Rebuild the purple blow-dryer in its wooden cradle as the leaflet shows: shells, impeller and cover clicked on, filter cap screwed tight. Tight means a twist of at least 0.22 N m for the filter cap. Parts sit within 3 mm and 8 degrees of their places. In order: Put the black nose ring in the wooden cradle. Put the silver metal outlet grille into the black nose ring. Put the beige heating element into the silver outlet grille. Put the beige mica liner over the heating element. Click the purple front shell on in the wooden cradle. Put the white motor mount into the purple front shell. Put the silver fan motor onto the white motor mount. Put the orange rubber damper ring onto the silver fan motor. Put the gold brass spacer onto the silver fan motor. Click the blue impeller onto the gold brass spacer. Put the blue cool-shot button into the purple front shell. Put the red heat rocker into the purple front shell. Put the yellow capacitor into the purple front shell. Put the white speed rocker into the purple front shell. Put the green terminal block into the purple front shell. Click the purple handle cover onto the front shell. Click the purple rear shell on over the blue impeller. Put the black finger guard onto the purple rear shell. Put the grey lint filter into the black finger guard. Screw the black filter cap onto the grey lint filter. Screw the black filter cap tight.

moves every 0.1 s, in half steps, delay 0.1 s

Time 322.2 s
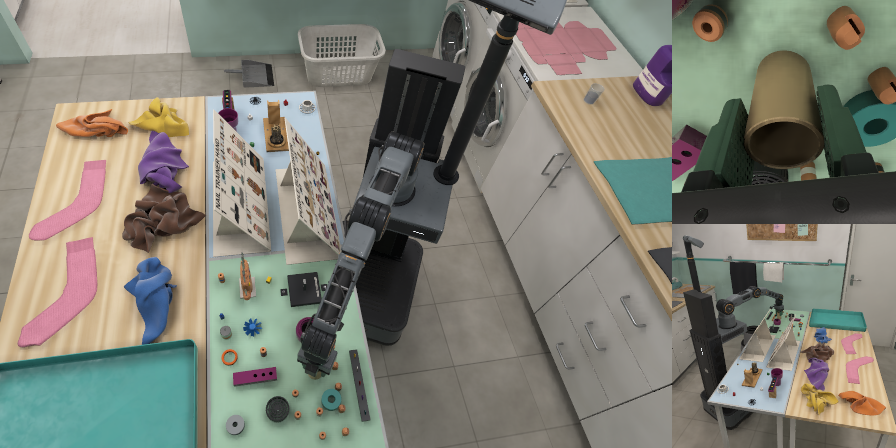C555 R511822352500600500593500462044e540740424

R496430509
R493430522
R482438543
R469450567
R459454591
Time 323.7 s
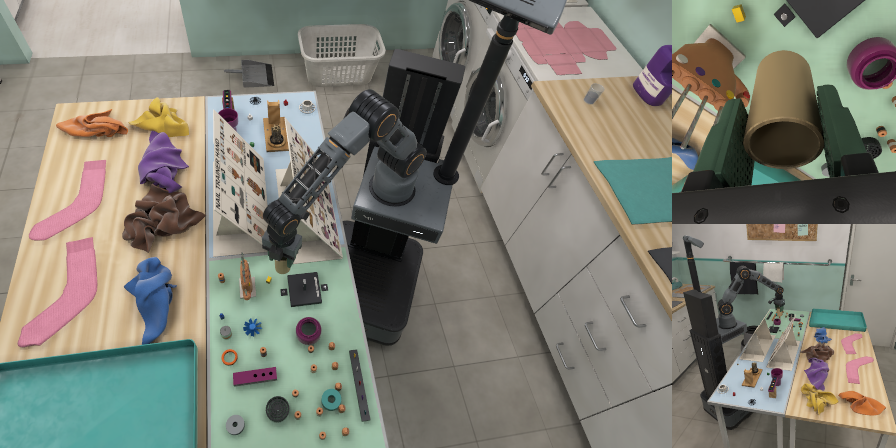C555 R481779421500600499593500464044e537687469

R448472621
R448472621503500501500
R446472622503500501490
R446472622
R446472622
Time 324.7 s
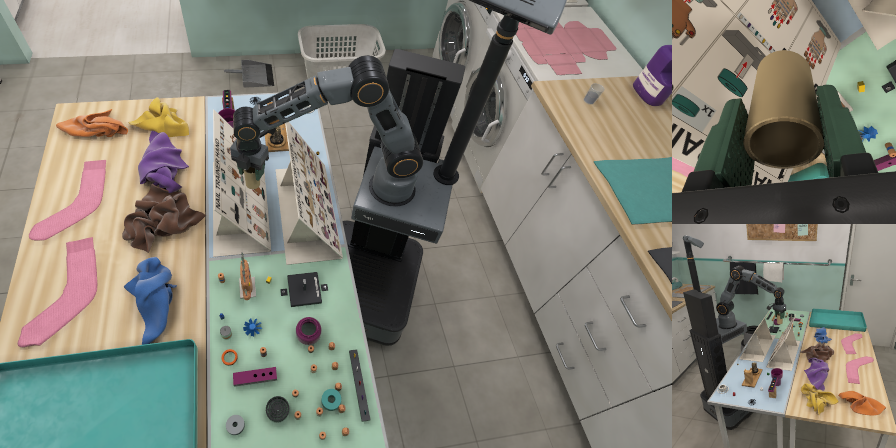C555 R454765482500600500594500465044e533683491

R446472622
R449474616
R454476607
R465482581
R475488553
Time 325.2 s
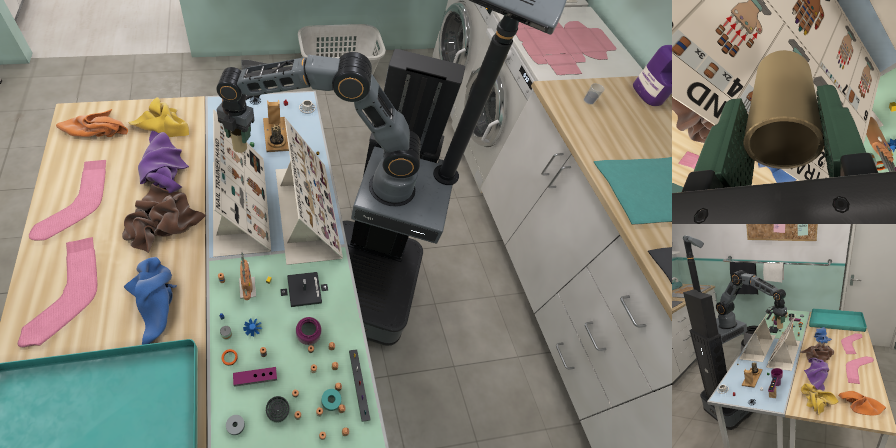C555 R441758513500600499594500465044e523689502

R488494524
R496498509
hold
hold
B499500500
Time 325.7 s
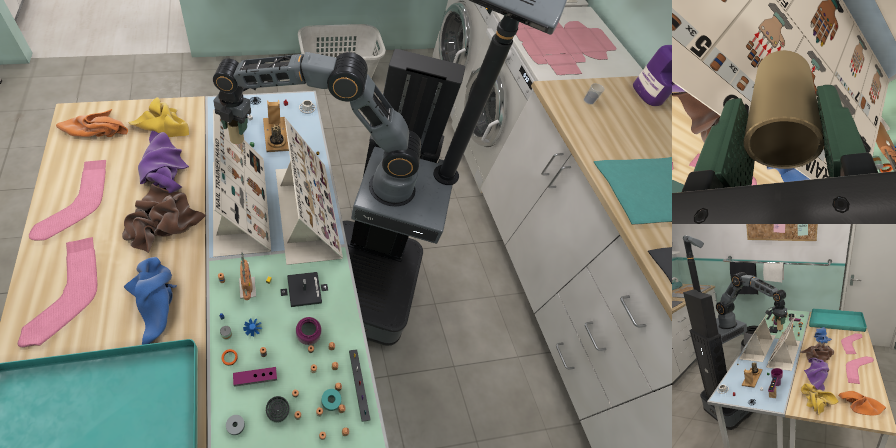C555 R439757517500600500594500465044e521691503

B490500500
B475500500
B461500500
B455500500
R500500500 B458500501
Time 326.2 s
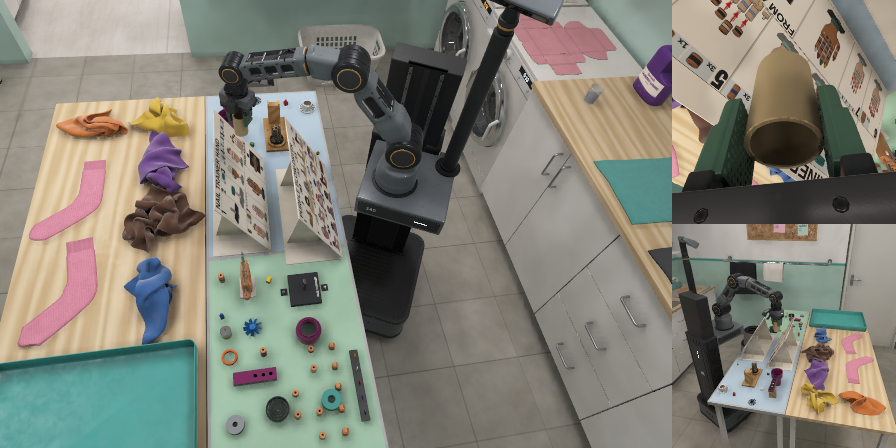C555 R443757531500600500594500465044e525691517

B469500501
hold
hold
hold
hold
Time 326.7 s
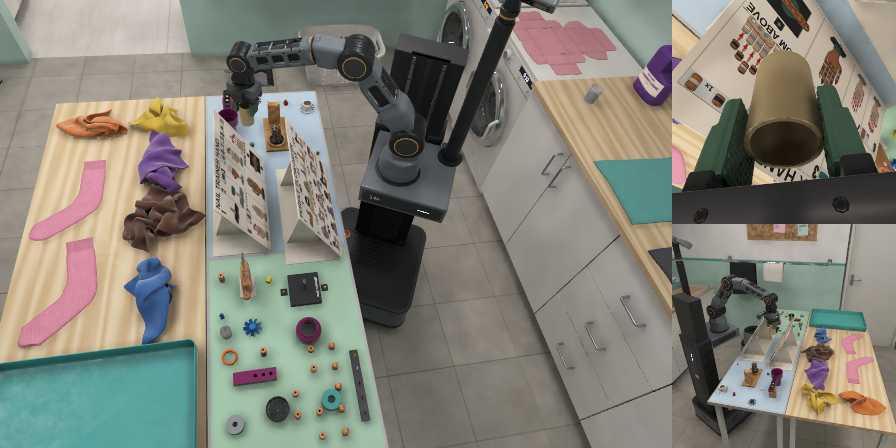C555 R445758537500600500594500465044e528691525

hold
R508514516
R519532537
R533552564
R541564580
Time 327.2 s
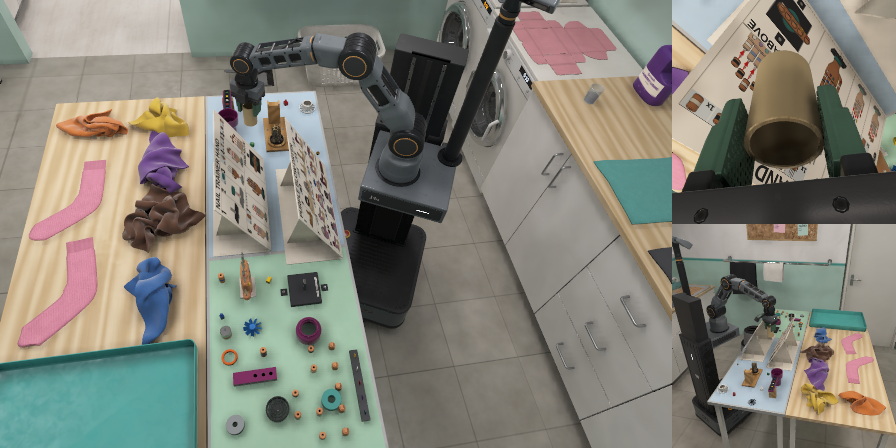C555 R449764545500600500594500465044e529690527

R544572590
R546576593502498499500
R547578593
R545574587
R536570571
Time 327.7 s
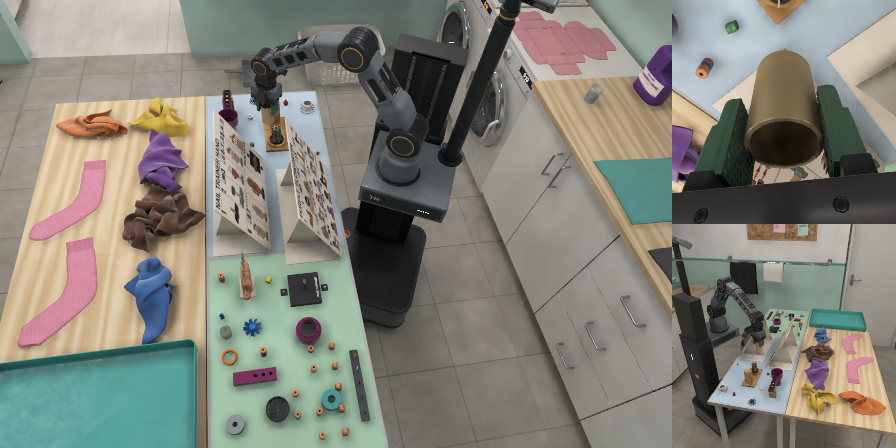C555 R460782567500600500594500466044e529692536

R527566553
R516558530
R505544511
R500524500
R499508498
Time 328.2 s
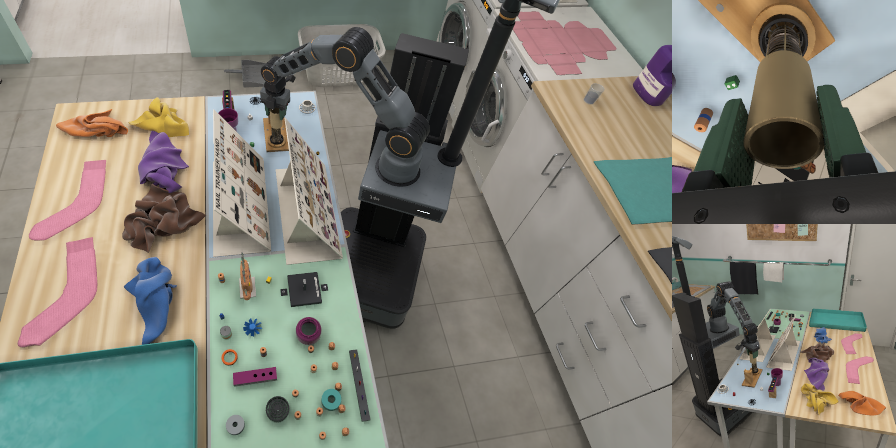C555 R465797577500600500594500466044e526698544

R500500500
hold
R500500500
R500504500
R500508500
R500510500
R500510500
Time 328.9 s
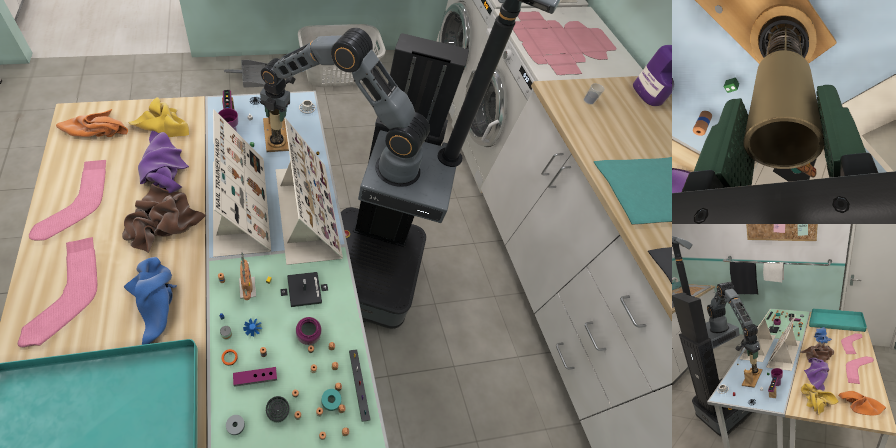C555 R465799577500600500594500466044e525699544

R500510500
R500510500
R500512500
R500500500
hold
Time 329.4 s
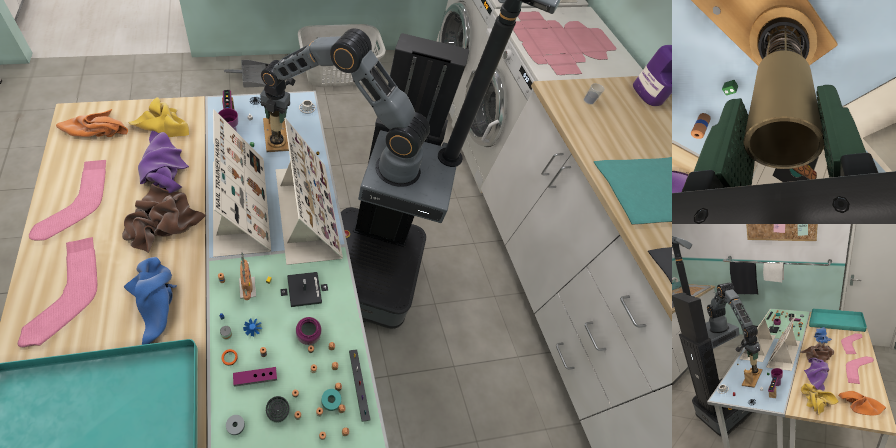C555 R465800577500600500594500466044e525699544

hold
hold
hold
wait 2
R500498500
hold
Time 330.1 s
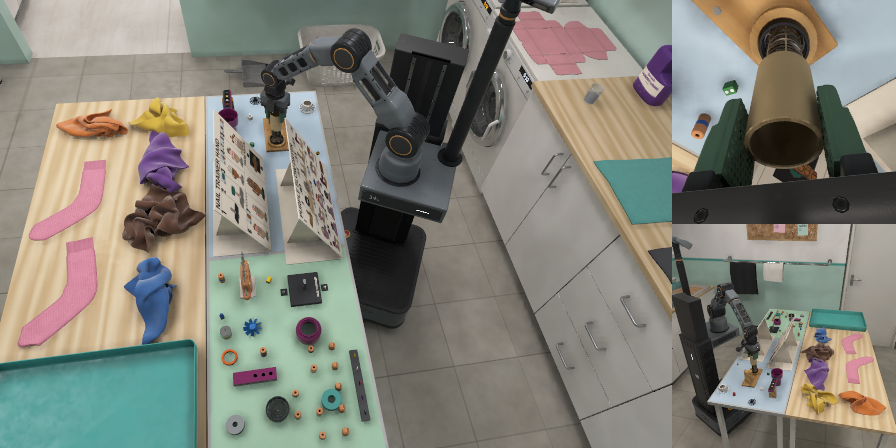C555 R465800577500600500594500466044e525699544

R499498498
R501500497
R501504497
R500508500
R500512500
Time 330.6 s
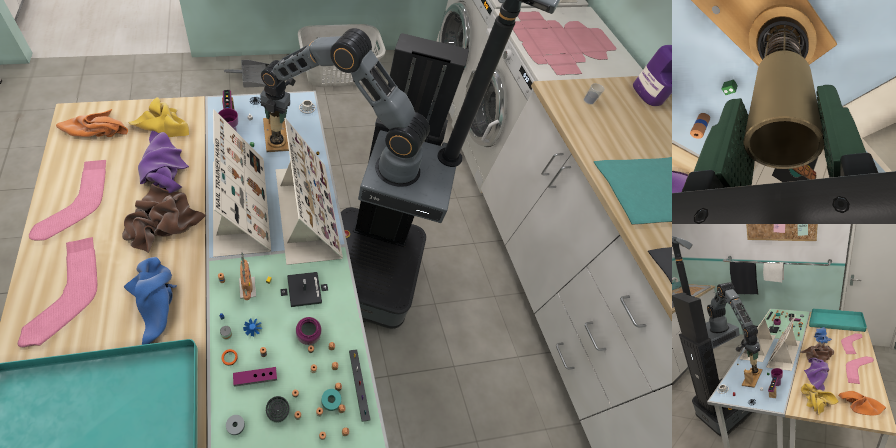C555 R465800576500600500594500466044e525699544

R500500500
hold
hold
hold
hold
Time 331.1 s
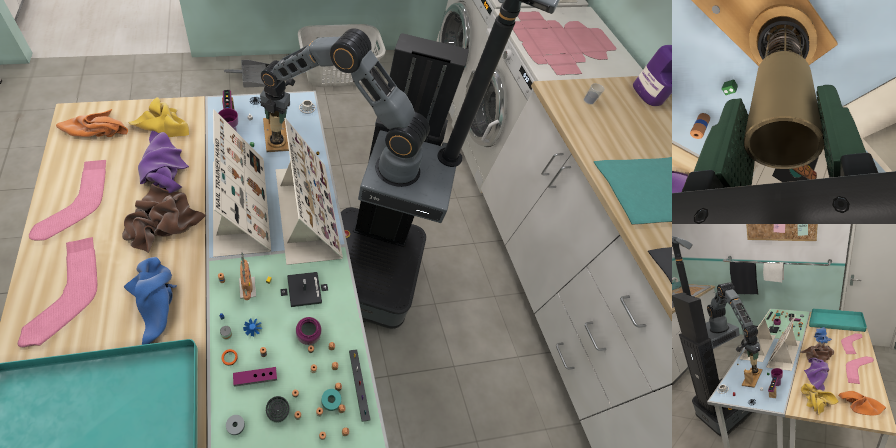C555 R465800576500600500594500466044e525699544

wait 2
R500500500
R500502500
R500504500
hold
R501500497
hold
R503500501
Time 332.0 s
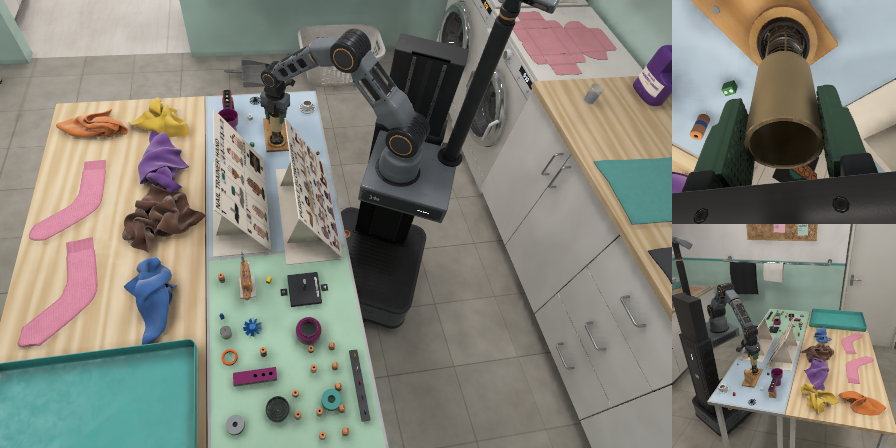C555 R465801576500600500594500466044e524699544

hold
hold
R499498503
hold
R498500501
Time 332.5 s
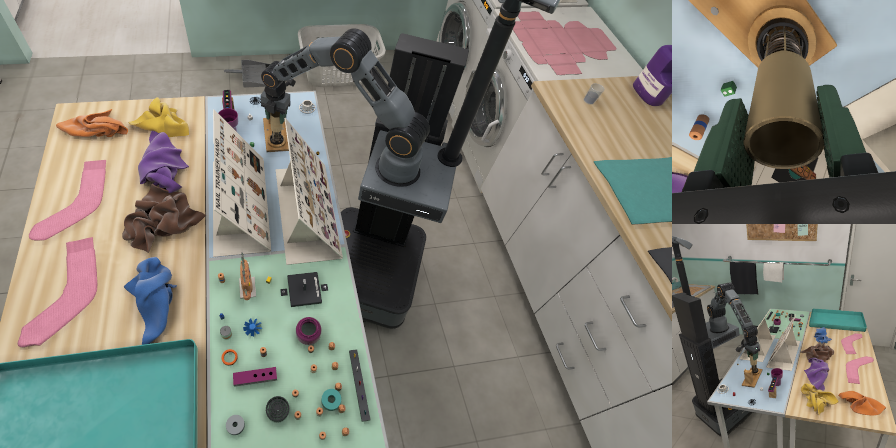C555 R465800577500600500594500466044e525699544

R497500499
R498500496
hold
R501500497
hold
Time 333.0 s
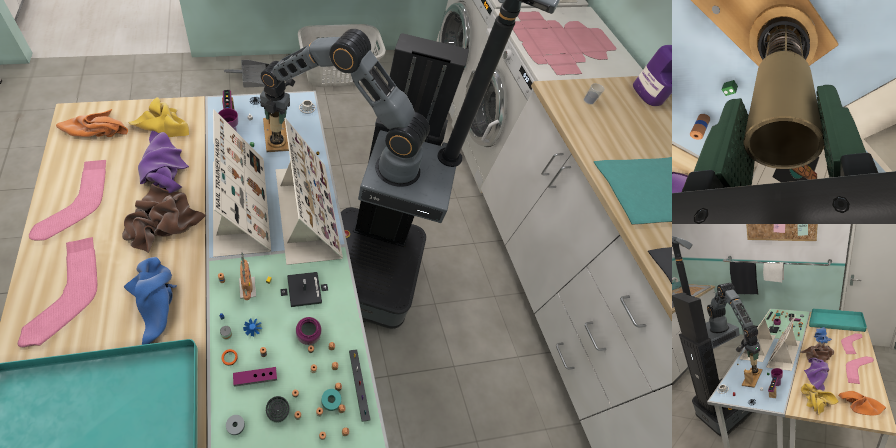C555 R465800576500600500594500466044e524699544

R504500498
R504500500
R504498503
R500498504
R497500504
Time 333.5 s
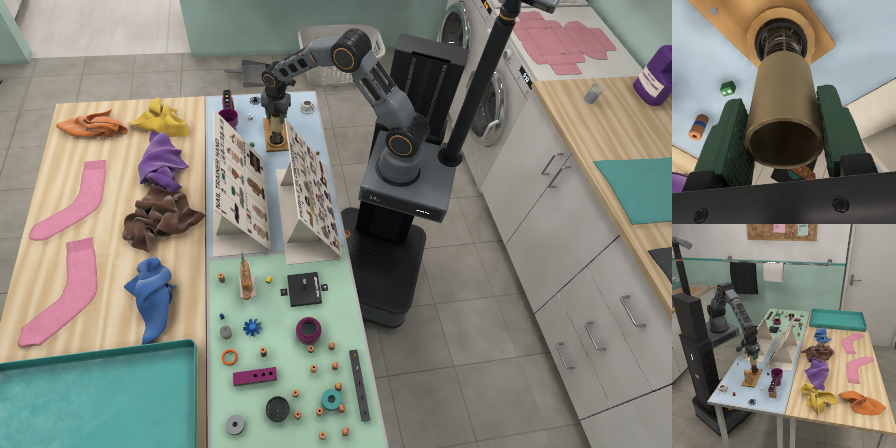C555 R465800576500600500594500466044e525699544

R498504501
R499508498
R499510498
R499510498
R499510498
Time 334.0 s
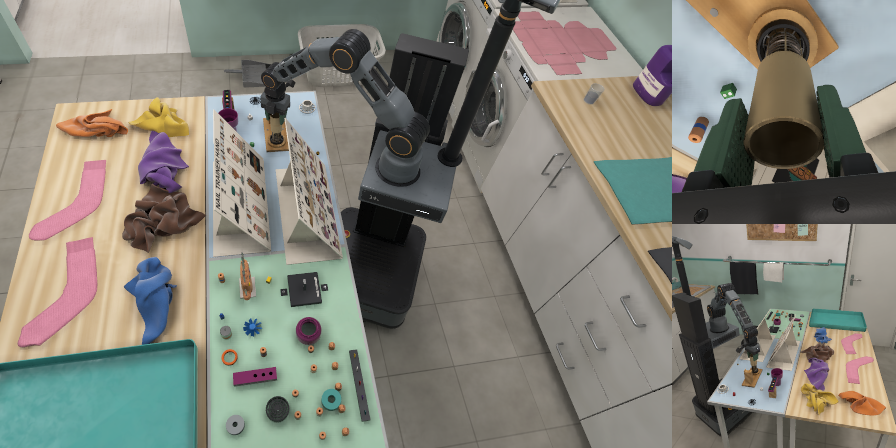C555 R465802576500600500594500466044e524700545

R500510500
R500510500
R500510500
R500510500
R500510500
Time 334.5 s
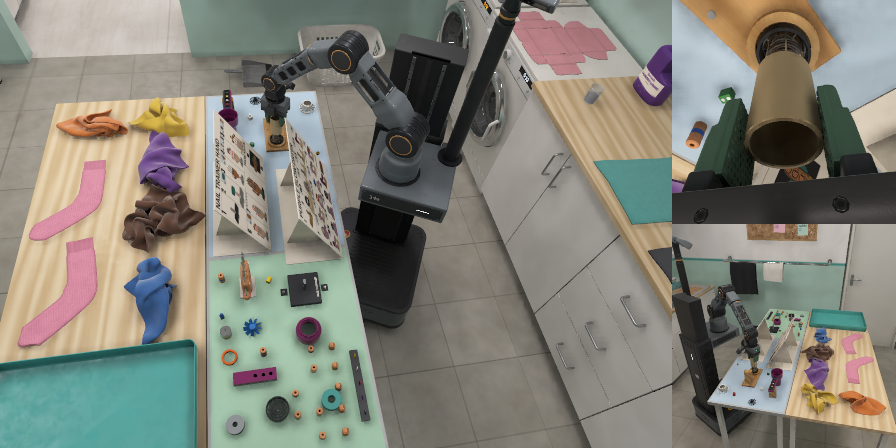C555 R465805576500600500594500466044e523701545

R500510500
R500510500
R500510500
R500510500
R500510500
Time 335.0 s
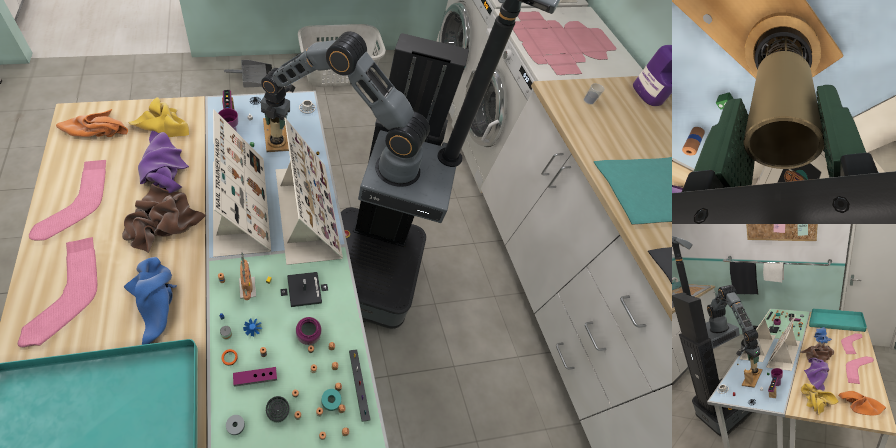C555 R465808576500600500594500466044e522703546

R500512500
R500512500
R502510499
R502508499
R500510500
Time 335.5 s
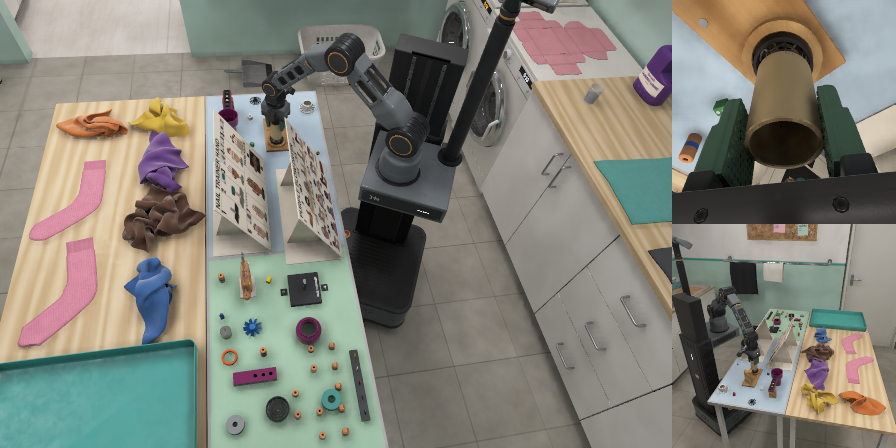C555 R465811576500600500594500466044e521704546

R500510500
R500510500
R500510500
R500512500
R500510500
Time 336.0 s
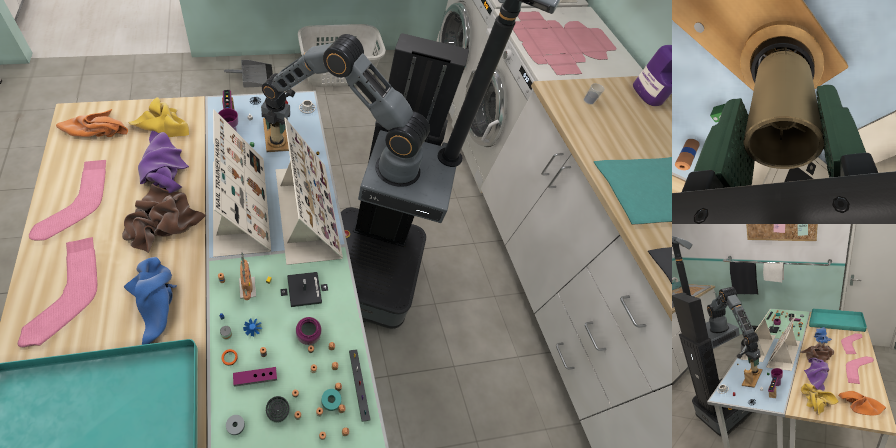C555 R465814576500600500594500466044e519706547

R500510500
R500510500
R500510500
R500510500
R500510500
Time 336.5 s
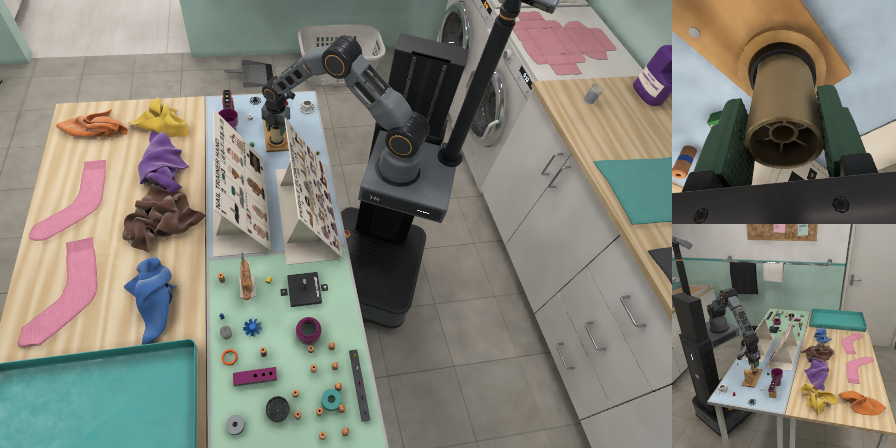C555 R465817576500600500594500466044e518707547

R500508500
hold
hold
R500502500500500500510
R500502500500500500507
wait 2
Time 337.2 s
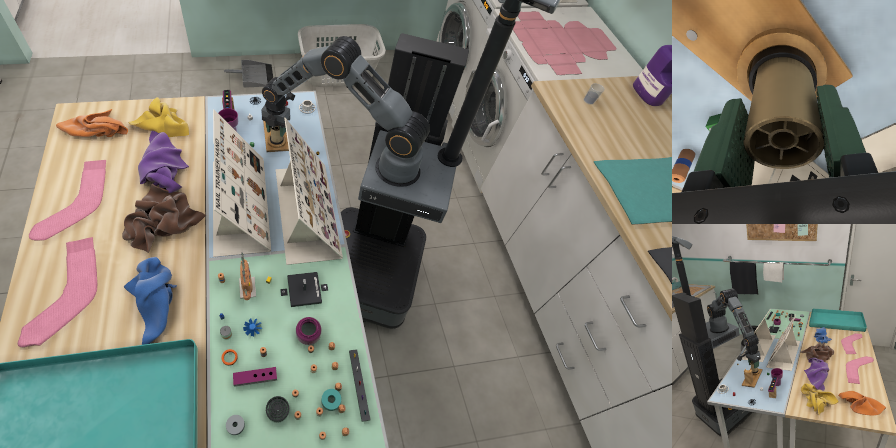C555 R465818576500600500594500466051e518708548

hold
hold
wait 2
R500478500
R500456500
R500454500
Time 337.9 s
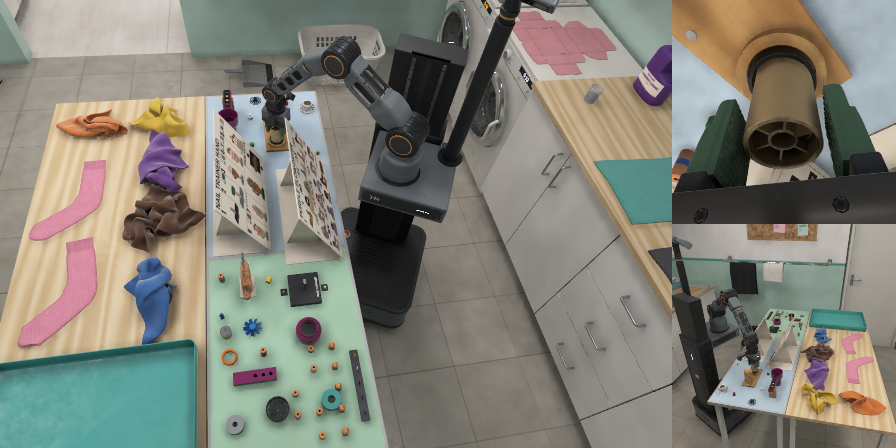C555 R465815576500600500594500466051e520706547

R502462499
R500456500
R500444500500500500540
R500446500500500500540
R502458499500500500540
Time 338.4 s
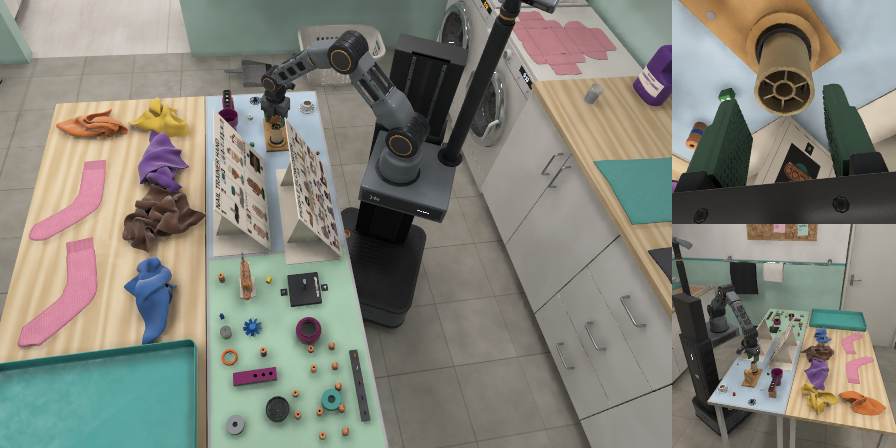C555 R465802576500600500594500466051e524699544

R500476500500500500540
R500490500500500500540
R500500500500500500534
hold
hold
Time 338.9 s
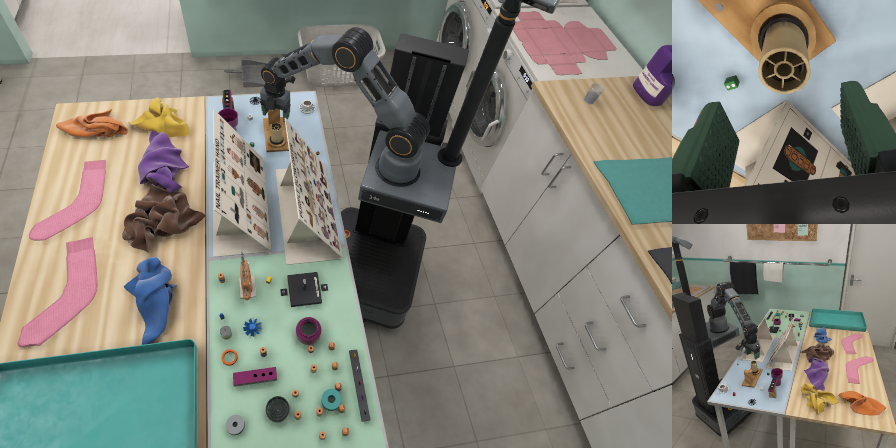C555 R465797576500600500594500466080e526698543

hold
hold
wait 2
B500500497
B502500490
B504500478
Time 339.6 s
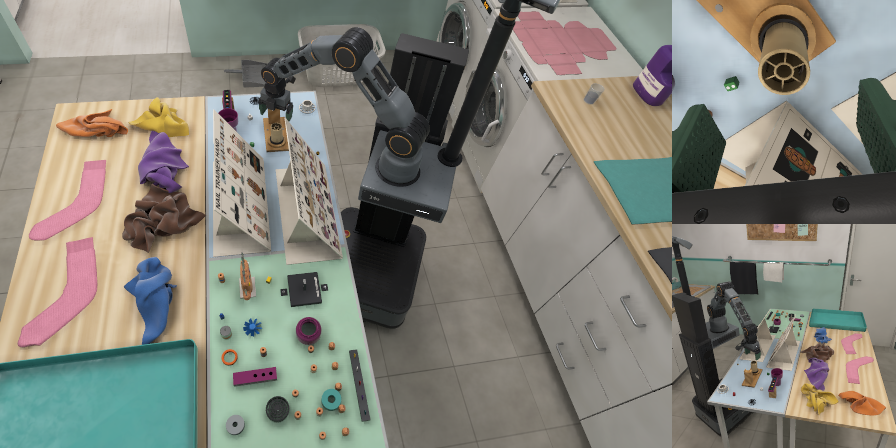C555 R465797577500600500594500465092e526698544

B506500465
B508500454
R501500502 B509500444
B510499437
B512499429
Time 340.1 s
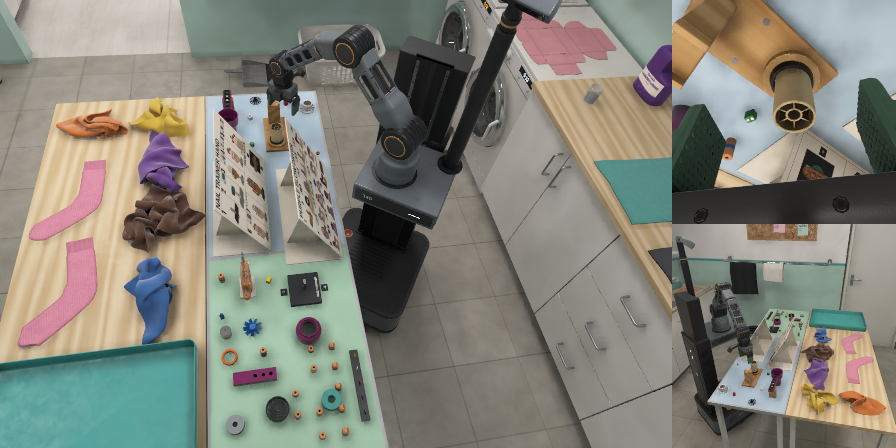C555 R473797593500600500586500449092e527698549

B513499425
R500500500 B514499422
B514499420
B514499420
B513499422
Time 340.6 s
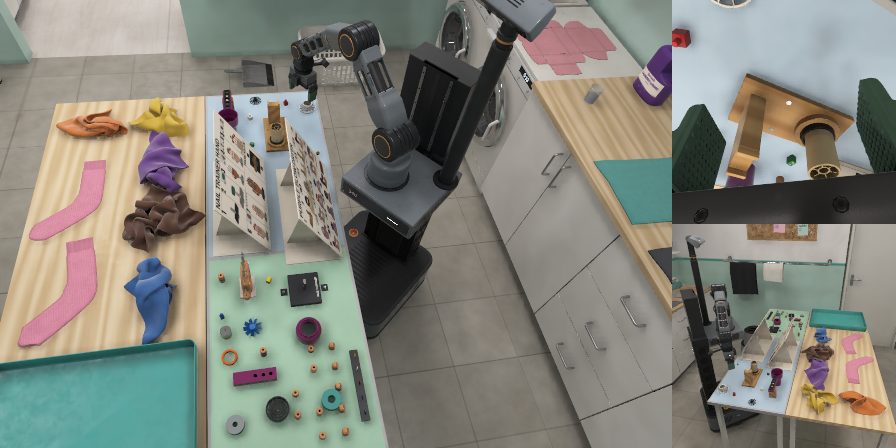C555 R490797612500600500570500429092e530698555

B512499426
B512499432
B511499440
B509499449
B507499458
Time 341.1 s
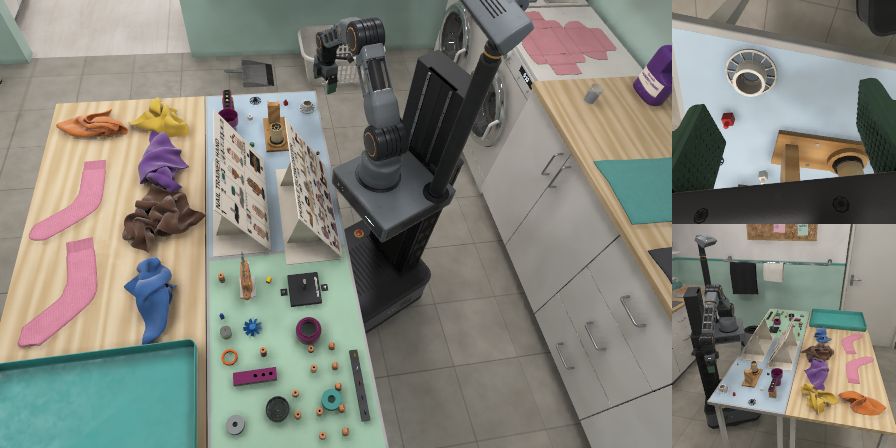C555 R512797627500600500549500413092e536698562

R500498500 B505500469
R497498499 B503500481
R497500499 B501500492
hold
hold
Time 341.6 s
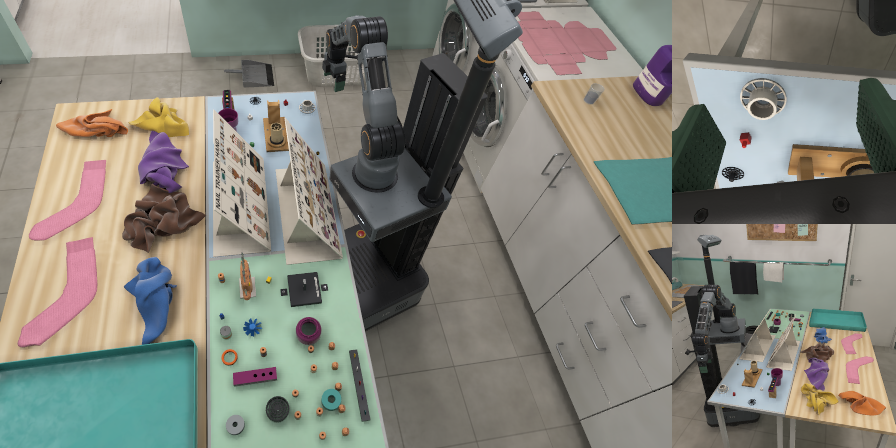C555 R518797629500600500543500410092e538698563

R499500498
hold
hold
hold
R475500490500492500500
R447500480500480500500
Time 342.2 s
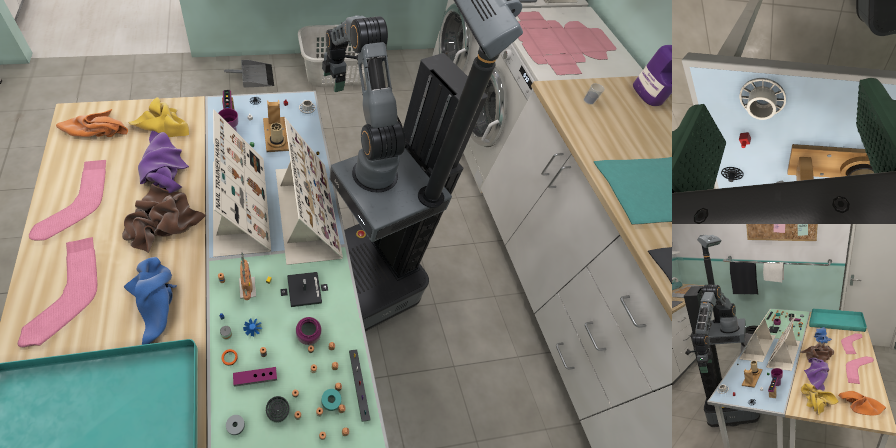C555 R516797629500600500545500411092e537698563

R413502470500468500500
R394502464500462500500
R380502458500456500500
R373502455500454500500
R372502456500454500500
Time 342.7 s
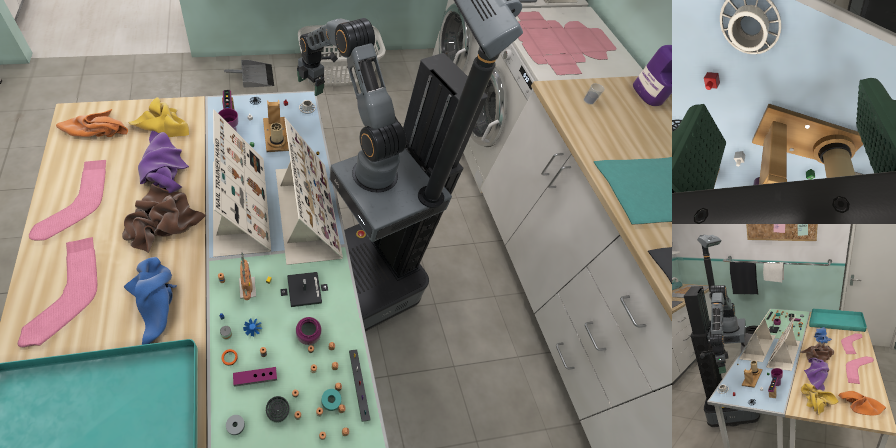C555 R488798619500600500573500432092e524700559

R372502456498454501500
R373502455498454501500
R373502455500454500500
R372502456501454502500
R372502456501452502500
